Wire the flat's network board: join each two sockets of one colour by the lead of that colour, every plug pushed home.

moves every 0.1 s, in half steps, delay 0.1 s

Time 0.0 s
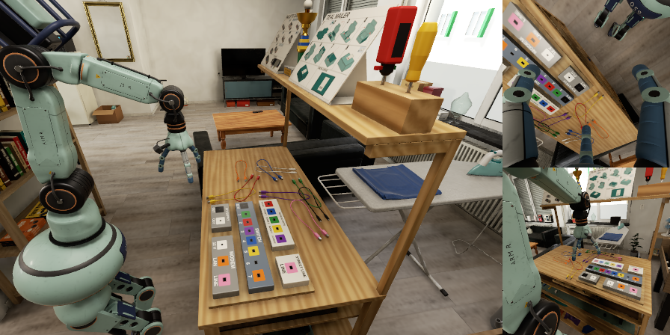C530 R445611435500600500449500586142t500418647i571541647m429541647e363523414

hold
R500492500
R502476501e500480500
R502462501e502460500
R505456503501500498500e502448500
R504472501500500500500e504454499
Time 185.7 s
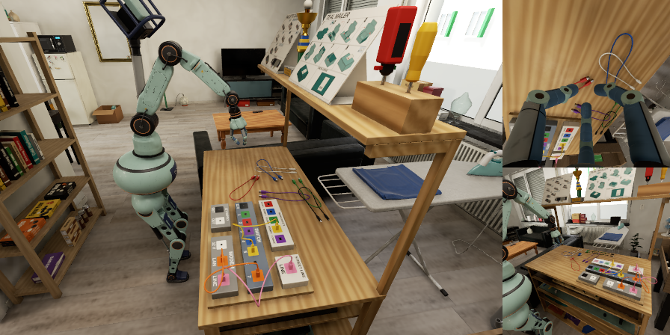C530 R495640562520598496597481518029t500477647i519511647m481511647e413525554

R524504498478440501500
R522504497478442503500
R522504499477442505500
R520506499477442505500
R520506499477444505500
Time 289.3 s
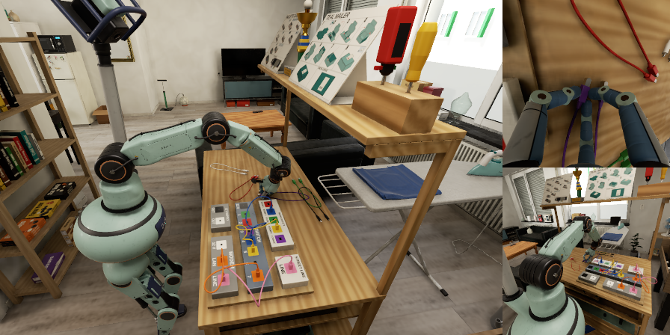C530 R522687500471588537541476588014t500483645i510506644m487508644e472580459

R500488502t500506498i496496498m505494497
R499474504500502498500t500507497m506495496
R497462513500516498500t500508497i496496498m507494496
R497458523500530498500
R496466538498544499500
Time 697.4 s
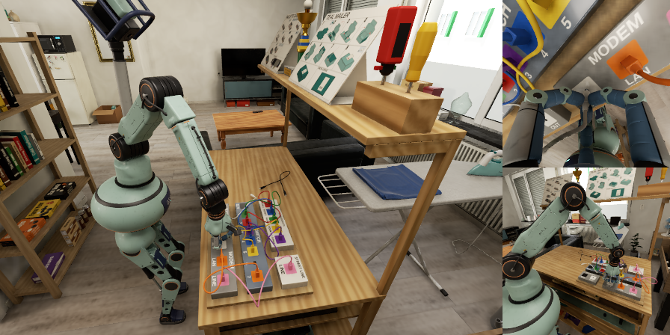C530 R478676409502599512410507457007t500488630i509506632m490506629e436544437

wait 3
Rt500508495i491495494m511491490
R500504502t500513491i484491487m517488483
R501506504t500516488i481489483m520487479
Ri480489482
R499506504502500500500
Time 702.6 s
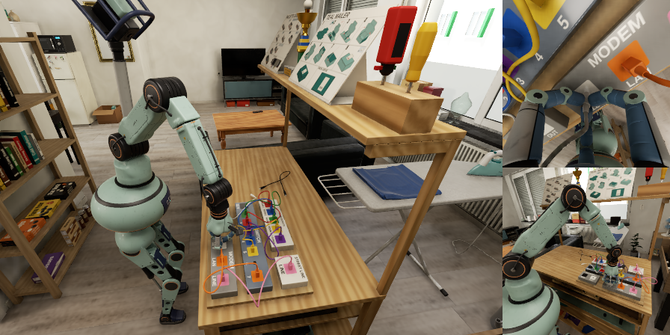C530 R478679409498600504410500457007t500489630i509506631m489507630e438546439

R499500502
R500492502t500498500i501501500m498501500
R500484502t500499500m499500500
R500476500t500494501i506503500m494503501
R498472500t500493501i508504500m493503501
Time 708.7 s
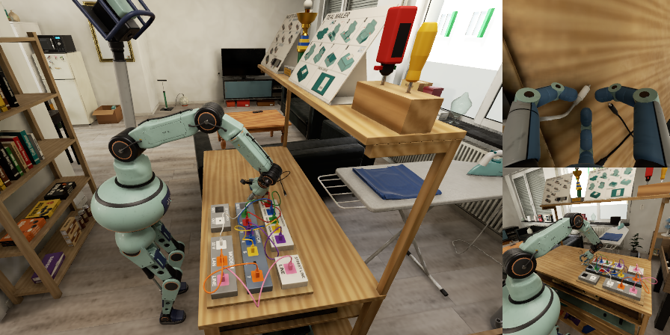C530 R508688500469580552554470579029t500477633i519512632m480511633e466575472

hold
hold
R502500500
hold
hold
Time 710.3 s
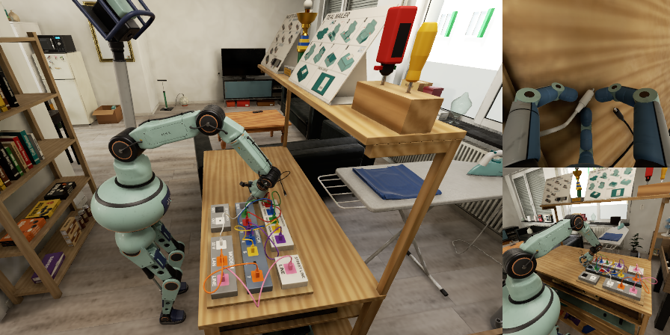C530 R508691500469580552554470579029t500478632i519512632m480511633e466577472

R500504500
R500508500t500506500i496497500m505497500
Rt500501500i499499500m501499499
R500506502500500500500t500502499i497498498m504498498
Rt500504498i494496497m506496496
Rt500505498i493496496m507496496
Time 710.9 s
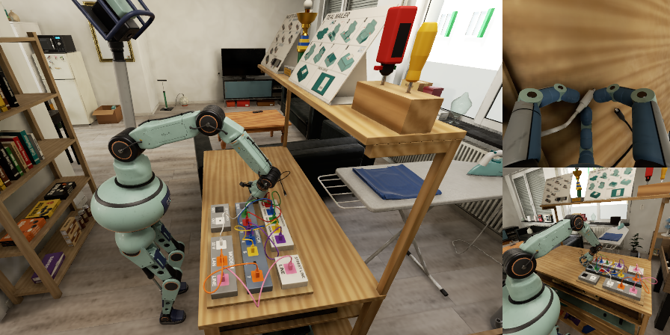C530 R507691500469580551554471579022t500481631i516510631m484510631e466577473

R500498502
R500488502t500503500i497498499m504498499
R500480500m502499500
R500478500t500500501i501501502m499500502
R500480500t500501501
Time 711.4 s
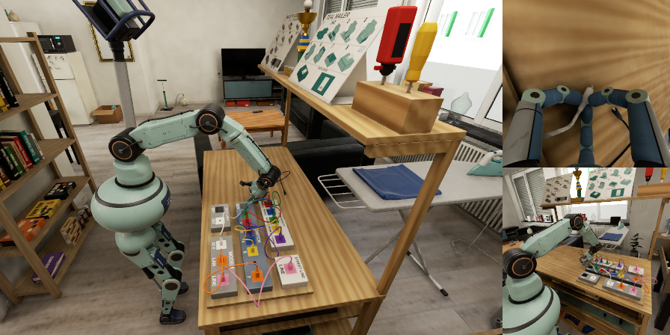C530 R507688501469580551554470579010t500486631i510506629m490507629e466575473

R500486500i501501502m500499501
R500492500i500500501
Rt500502500
R500498500i499499500m501499500
Rt500502499
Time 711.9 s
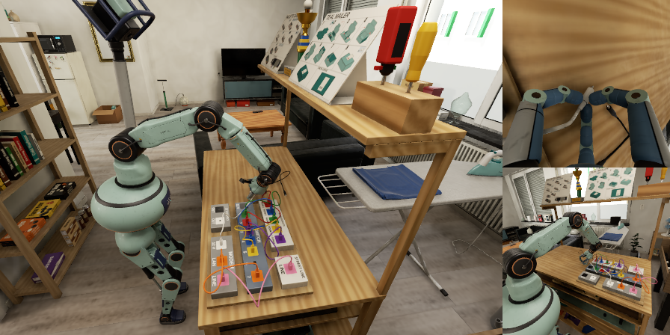C530 R507686501469580551554470579010t500486632i511507631m489507631e465573473

Ri499499500m502498499
Ri499499500
R500496500t500502499i498499499m503498498
R500482500498502499500t500503499i497498499m504497498
R500466498493502496500
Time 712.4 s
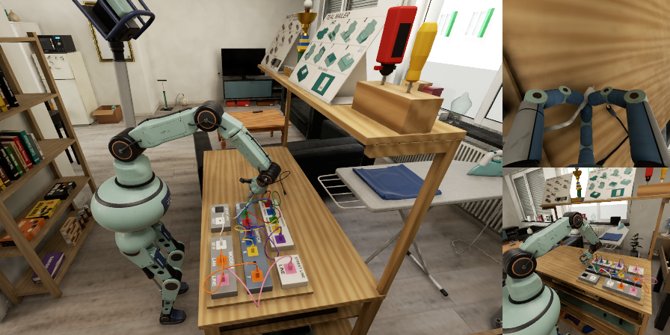C530 R507685501469580551554470579008t500487632i509505630m490507631e464572473

R495446497488504494500t500504498i497498498m505496496
R495432495486506493500t500505497i496498497m507496495
R492422494482508492500i495498497m508495494
R487414489479510490500
R484414483477514489500t500506496m508494493
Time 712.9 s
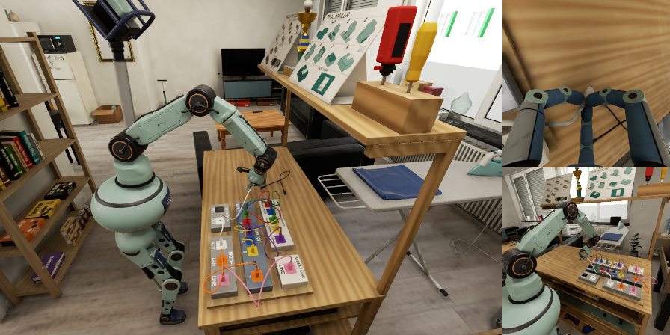C530 R507668499478588542557477579006t500488632i508505629m490507632e453551476

R480416476475516489500
R473422465473520492500t500507495i495497497m510493492
R467428456473522492500t500508494i494496496m511492490
R463440449472526492500i493496496m512492490
R460452442470528493500
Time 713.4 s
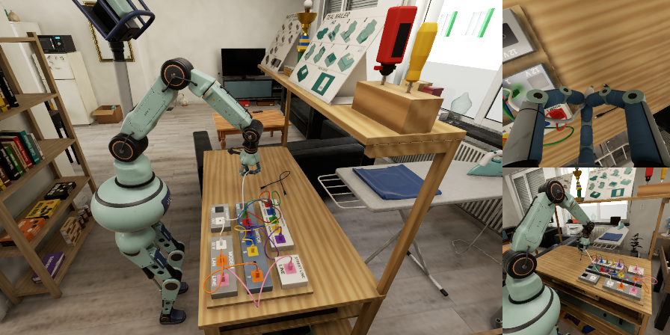C530 R500647489493597523569488571006t500488632i508504629m490507632e433530477

R458464434468528495500
R455476428469530497500
R456490426471530499500
R456500426471530501500i494497497m512492489
R458510424470530503500
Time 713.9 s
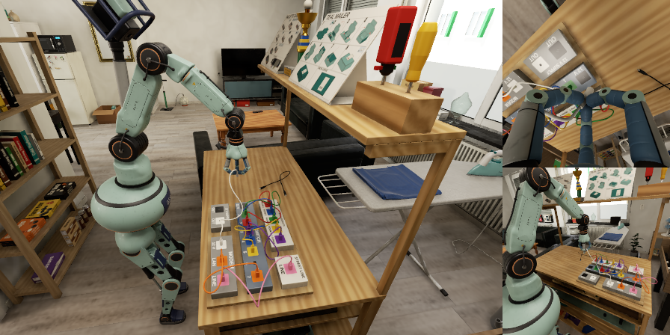C530 R489640470501600496586501551006t500488632i508504629m490506632e419522476

R458518426470528505500
R460530427473528506500
R462542433473528506500
R469558446473526506500
R474570459477520507500
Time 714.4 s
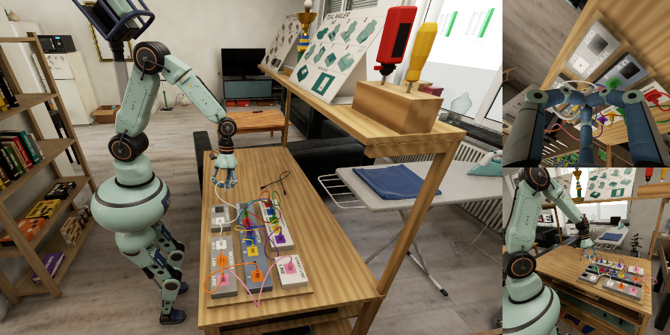C530 R478647450493596472596514525006t500488632i508504629m490506632e423524474

R481576472483514506500
R485572479489510505500
R489564486493506504500
R492552492494502501500
R495536495t500507496i495497497m509495494
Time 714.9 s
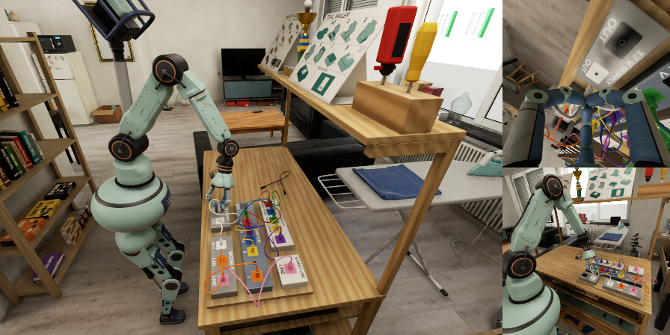C530 R473666443485591462597521512006t500488632i508505630m490506632e437534473

R498526499498500500500
R500514498
R500508500
hold
hold
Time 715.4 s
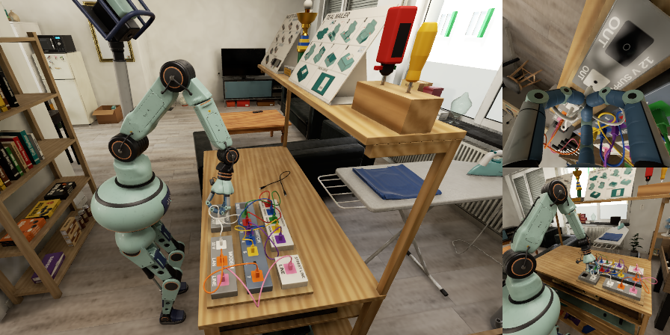C530 R473671443485591461597521512006t500488633i508504630m490507633e440537473

hold
hold
hold
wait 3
R500502500501500498500
R502502500
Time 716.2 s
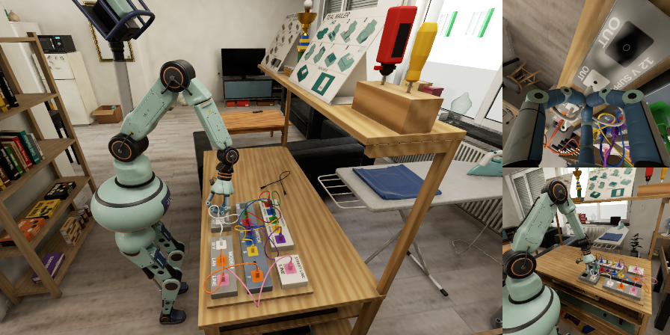C530 R473671443486591461597520512006t500488633i508504630m490507633e440537473

R502504500501502498500
R502506500503502497500
R500506500
R500506500501500498500
R500508502
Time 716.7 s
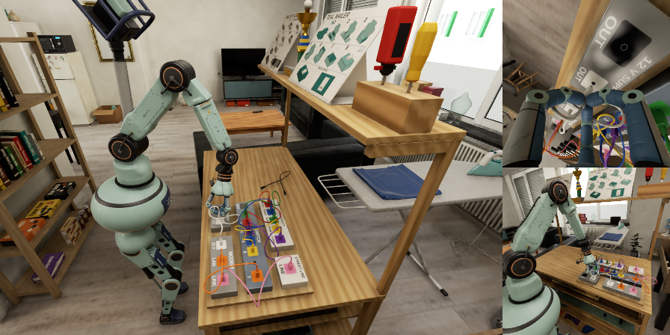C530 R473672443487592463598518511006t500488633i508504630m490507633e440537472

R500508500
R500506500
R500506500
R500508500
R500508500t500507495i494497497m509494493
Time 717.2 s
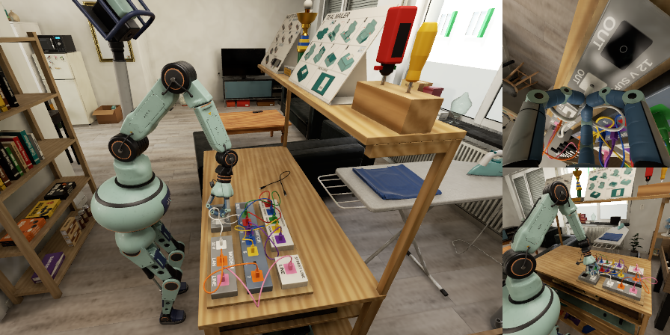C530 R473674443488592463598518511006t500488633i508504629m490507633e442538472

R502508500t500508495i493496496m511493492
R500498500t500509494i491495495m512492491
hold
Rm512492490
hold
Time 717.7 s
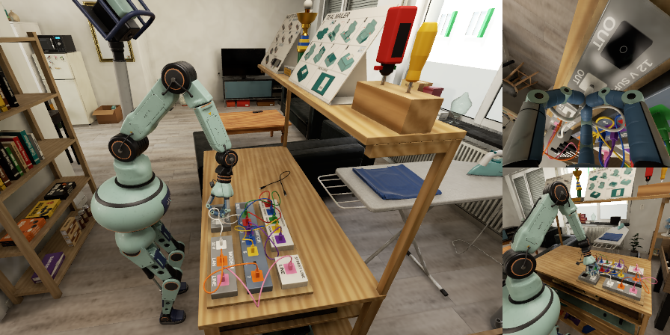C530 R473674443488592463598518511006t500488633i507504630m489506633e441538472

hold
R502502500
hold
hold
hold
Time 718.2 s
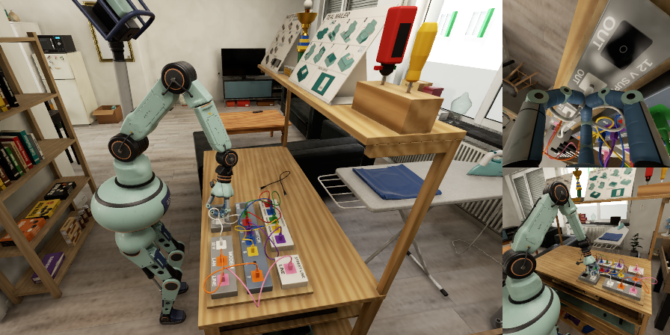C530 R473674443487592463598518511005t500488633i507504629m489507633e441538472

hold
Rt500511492i492495494m514492488
R500504500504500499500t500513491i490494493m516490486
R500504500508500498500i490494493m516490486
R500504500515500494500
R500506500521500493500i491495495
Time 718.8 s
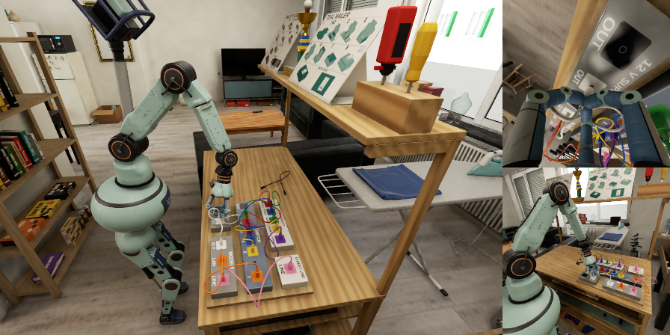C530 R473674443488594467598517512004t500488633i505502627m489506633e440537470

R500506500525500492500
R502504501527500492500t500513491i493497497m516491487
R502506501519498494500t500512491i494497497m515492488
Rt500512492i494497498m515492489
Rt500511492i495497498m514493489
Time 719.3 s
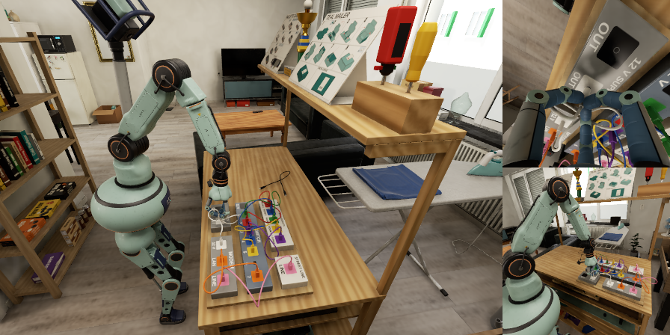C530 R473674443494599484599508515004t500488634i504502627m488506634e437535465

Rm514493490
Rt500511493i496498499m513493490
hold
Rt500510493
R502510501498500500500m513494491
R503510503494500501500
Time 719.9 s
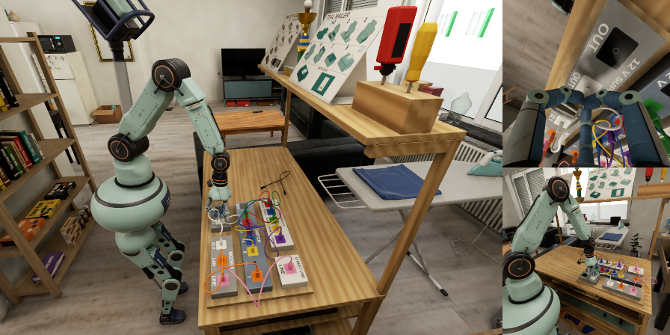C530 R473674443494599484599508515004t500487634i504502627m488506634e437535465

R503510505490500502500
R503512505489500505500t500511493m513493490
R501512504489500505500i495497498
R501512504491500504500
R500510502495500503500t500511492m514492489
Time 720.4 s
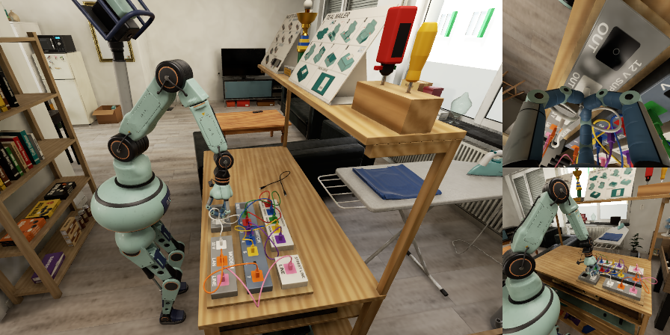C530 R473675444491596475598513514004t500488634i504502627m488506634e440536469

R502510501
hold
Rt500512492i494497498m515492489
Ri494496497m515492488
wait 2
R500514500
R500516500
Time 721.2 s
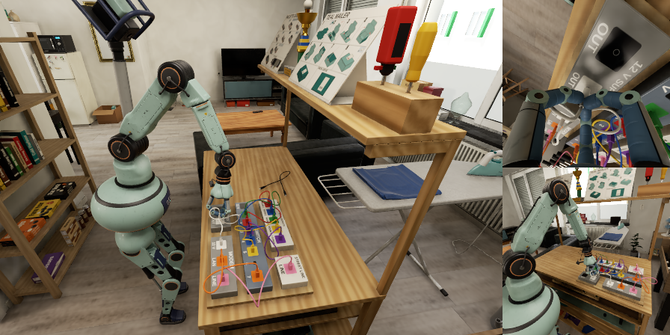C530 R473675444490596473598514514004t500487634i504502627m488506634e440537469

R500516500
R502514500
R500514500
R500516500
R502518501500500500500
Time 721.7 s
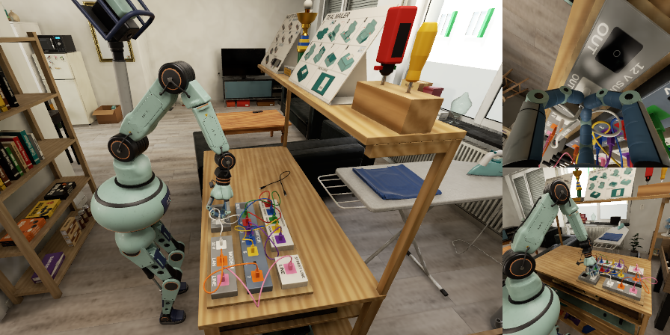C530 R473676444490596473598514514004t500487634i504502627m488506633e441538469

R502518501t500513491i492496495m517491487
Rt500515490i491495494m519490486
R500518502t500517488i489494492m520489483
Rm521489483
hold
Ri488494492
hold
R502502500500500500500
R502504501t500515490i491495495m518490486
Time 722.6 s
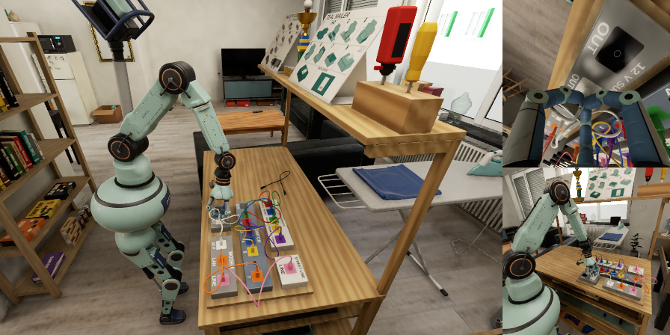C530 R473676444490596472598514514004t500487634i504502627m488506633e441538469

R500510502502500500500t500508494i498499499m510494492
R500506502t500499498i507504504m501500498
R500502502t500500499i507504505m501500499
R500494502t500494499i512507505m496503499
R500484502t500497499i505503502m498502499
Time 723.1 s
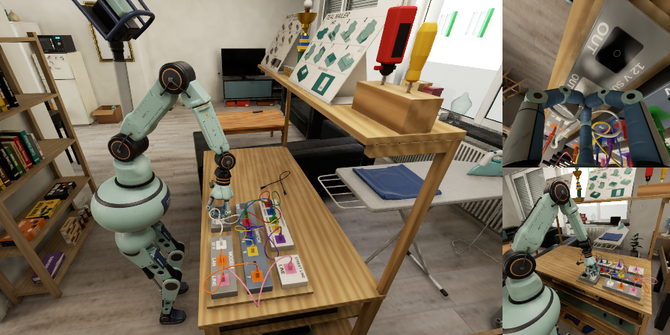C530 R474676444490596473598514514009t500486633i509505631m488506633e440537469

R500478500t500492499i507504501m493504499
R498474499t500498500i502501500m498501500
R498466500t500495500i505503500m495503500
R500454500
R500448500
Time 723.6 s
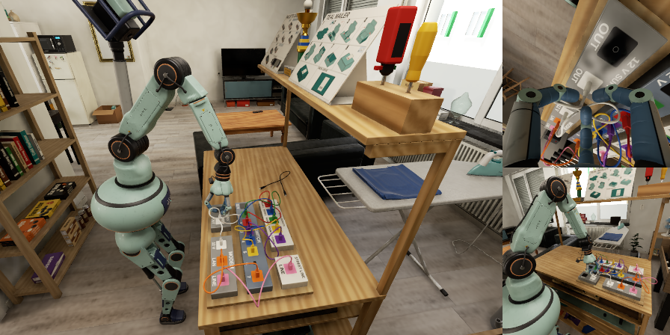C530 R474668444491596473598514514025t500479632i517510633m482510632e434532470

R498446500i502501500
R500454500
R500468500
R500484500
R500494500
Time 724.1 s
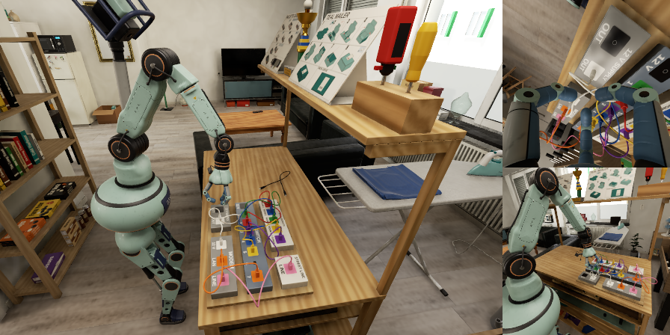C530 R474656444491596473598514514029t500477632i520511633m480511632e427527471

hold
hold
R500480502501500496500t500498500i502501500m498501500
R504458507500496490500t500490502i511507504m488507505
R512444516497482488500t500488504
